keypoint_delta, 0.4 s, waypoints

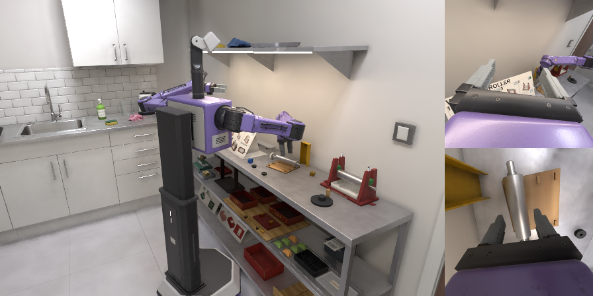R 380 610 1620, 11 98 -13, -75 0 -66, 61. L 9 256 1910, 99 7 -12, -13 7 -99, 94. Base. Camera 691, -1 33 94, 100 2 0

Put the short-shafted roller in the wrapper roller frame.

R505553496500500500500500500 L500500500 B500500500
